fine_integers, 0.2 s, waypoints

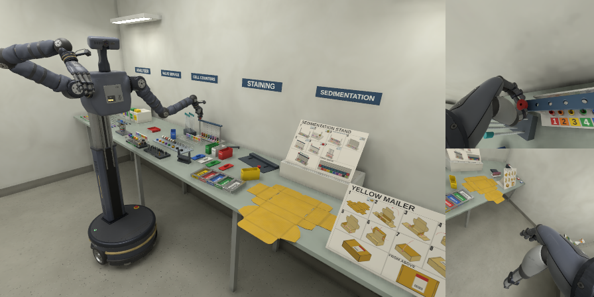R 426 -331 600, 0 0 -100, 100 0 0, 96, tips 15 -12 123, 21 106 124, 4 106 125, -13 107 122, -28 104 102. L 156 830 204, 0 0 -100, 27 -96 0, 18, tips 15 -30 124, 24 -63 125, 6 -62 124, -10 -43 56, -22 -42 51. Base. Camera 1650 -938 777, -53 77 -36, 82 57 2
42582,-33139,59955,-22208,-22213,8,9600,1494,-1207,12305,2111,10566,12424,395,10633,12532,-1254,10669,12162,-2815,10436,10223,15569,83030,20373,31116,4272,33,1766,1480,-2973,12431,2357,-6265,12511,577,-6213,12445,-1001,-4302,5588,-2181,-4197,5102,0,0,0

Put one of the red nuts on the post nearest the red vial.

42528,-33113,59980,-22213,-22217,1,9600,1492,-1200,12307,2112,10562,12425,393,10631,12533,-1256,10666,12164,-2815,10434,10224,15453,83082,20458,31405,-100,30,247,1623,-4658,11939,2245,-5492,12307,582,-5751,12254,-1012,-4328,5565,-2142,-4197,5104,-3,0,0
